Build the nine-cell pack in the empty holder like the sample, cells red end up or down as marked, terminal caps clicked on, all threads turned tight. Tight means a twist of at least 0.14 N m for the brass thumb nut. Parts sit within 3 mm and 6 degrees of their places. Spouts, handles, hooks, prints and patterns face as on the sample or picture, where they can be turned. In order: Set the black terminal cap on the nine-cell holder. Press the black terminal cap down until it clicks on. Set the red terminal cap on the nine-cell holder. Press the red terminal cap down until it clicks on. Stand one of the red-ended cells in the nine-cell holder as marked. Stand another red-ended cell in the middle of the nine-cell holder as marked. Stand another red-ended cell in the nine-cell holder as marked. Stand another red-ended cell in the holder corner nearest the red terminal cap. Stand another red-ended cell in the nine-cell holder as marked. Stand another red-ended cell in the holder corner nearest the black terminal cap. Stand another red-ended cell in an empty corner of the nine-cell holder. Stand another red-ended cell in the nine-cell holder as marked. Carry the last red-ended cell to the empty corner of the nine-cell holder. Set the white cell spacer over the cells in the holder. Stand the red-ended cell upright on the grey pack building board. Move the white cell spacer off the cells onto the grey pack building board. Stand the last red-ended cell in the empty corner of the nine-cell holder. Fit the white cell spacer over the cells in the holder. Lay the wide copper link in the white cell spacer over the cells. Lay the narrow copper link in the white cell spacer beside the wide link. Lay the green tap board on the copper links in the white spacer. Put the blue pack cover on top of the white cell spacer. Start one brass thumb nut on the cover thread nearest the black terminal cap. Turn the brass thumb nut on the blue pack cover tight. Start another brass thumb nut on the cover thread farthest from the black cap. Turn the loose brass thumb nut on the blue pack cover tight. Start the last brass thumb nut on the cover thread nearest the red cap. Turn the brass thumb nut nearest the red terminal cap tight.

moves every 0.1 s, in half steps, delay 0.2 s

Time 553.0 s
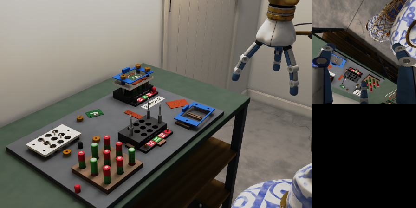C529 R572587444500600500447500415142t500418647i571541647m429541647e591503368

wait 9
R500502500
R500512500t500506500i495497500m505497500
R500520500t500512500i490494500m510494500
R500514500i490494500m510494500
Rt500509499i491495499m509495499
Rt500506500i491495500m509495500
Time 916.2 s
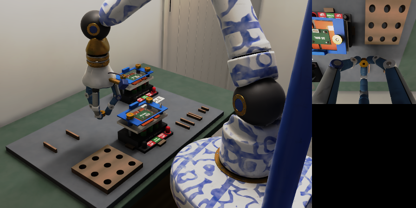C529 R465622461499600500411499454017t500483646i514508646m485508646e535517454

R594486546501404497500e587494505
R593486547499404498500e590502506
R589488545499410498500e589508509
R578492540500420500500e583514513
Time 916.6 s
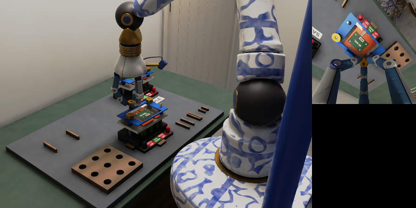C529 R486619471500600500464500407017t500483646i514508646m485508646e554514456

R557498529500442500500
R534504519501466497500
R515504509501482497500
R508502505500490500500
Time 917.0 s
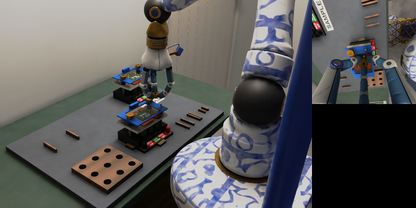C529 R502617479499600500522500402017t500483646i514508646m485508646e572517458

R506502501500496500500i491495496m509494495
hold
hold
hold
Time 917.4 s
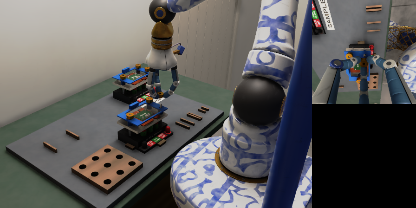C529 R505618480500600500531500405017t500483646i514508646m485508646e574518459

hold
R500502500
R500506500
R502510499
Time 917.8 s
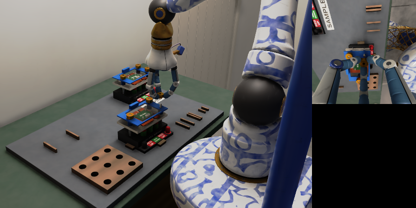C529 R505618480500600500531500405017t500483646i514508646m485508646e574518459

R503510501
R503510501
R502510499
R500510500
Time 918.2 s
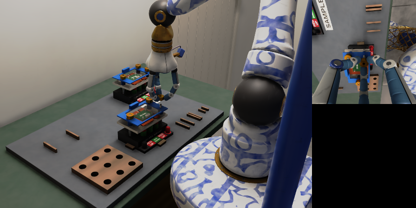C529 R505620480500600500531500405017t500483646i514508646m485508646e574518460

R500510500
R500508500
R500506500
R500508500
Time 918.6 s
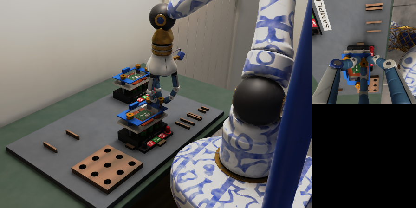C529 R505623480500600500531500405017t500483646i514508646m485508646e573519461

R500510500
R500510500
R499510498
R499508498
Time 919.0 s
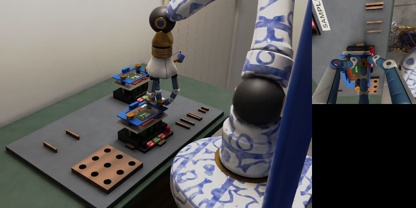C529 R505625480500600500531500405017t500483646i514508646m485508646e572520462

R500504500
R500500500
hold
R500500500
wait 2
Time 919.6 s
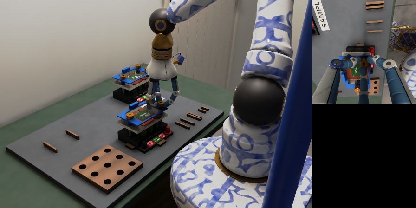C529 R505626480500600500531500405017t500483646i514508646m485508645e572520462

hold
R500500500500516500500
R499500498500536500500
R499500498500564500500
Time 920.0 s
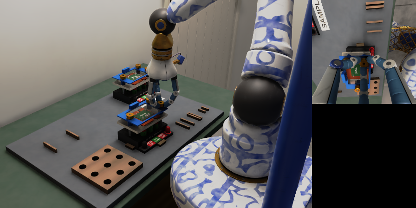C529 R505626480500600500531500405017t500483646i514508646m485508645e572520462

R499502498500588500500
R499500498500600500500
R499500498500602500500
R500502500500602500500
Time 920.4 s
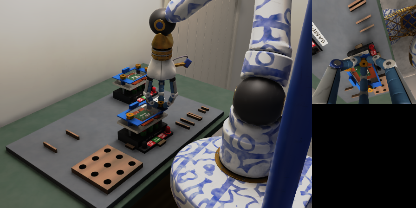C529 R505626480500600500485500401017t500483646i514508646m485508645e567516457

R500500500500602500500
R500500500500602500500
R500502500500602500500e478492481
R498502501500602500500
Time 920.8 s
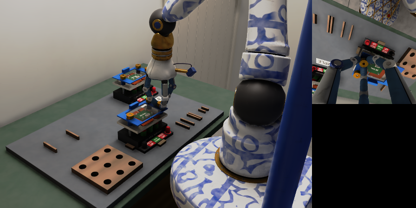C529 R505626480500600500415500448017t500483646i514508646m485508645e558510448

R500500500500602500500
R500500500500602500500
R500502500500602500500
R500500500500602500500
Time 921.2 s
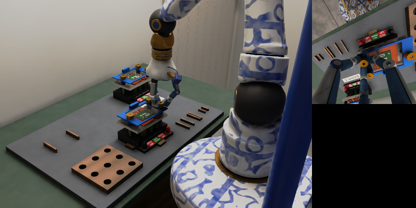C529 R505626480500600500401500513017t500483646i514508646m485508645e555509445

R500500500500602500500
R500502500500602500500
R500502500500602500500i491494495m509495496e491498497
R500500500500602500500
